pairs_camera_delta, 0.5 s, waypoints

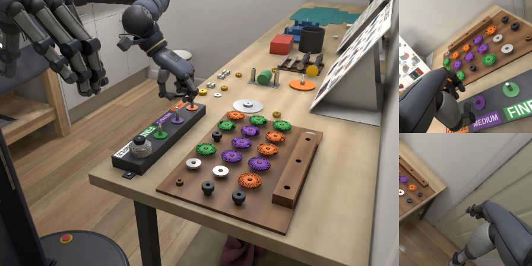R -168 -68 389, 1 86 51, 96 14 -24, 96, tips 15 -12 123, 21 106 124, 4 106 125, -13 107 122, -28 104 102. L -56 -80 888, 1 86 51, -95 -16 28, 13, tips 18 -27 106, 17 -67 108, 6 -44 71, -10 -41 61, -22 -39 57. Base. Camera 472, -1 -86 -51

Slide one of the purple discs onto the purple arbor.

R: position x=+0 y=+0 z=+0 | L: position x=-1 y=-14 z=-9 rotation rx=+0.1 ry=+0.0 rz=+0.1 grip=-1 thumb thumb_x=+0 thumb_y=+0 thumb_z=+0 index index_x=+0 index_y=+0 index_z=+0 middle middle_x=+0 middle_y=+0 middle_z=+2 ring ring_x=+0 ring_y=+1 ring_z=+4 little little_x=+0 little_y=+0 little_z=+3 | base forward=+0 left=+0 turn_left=+0.0
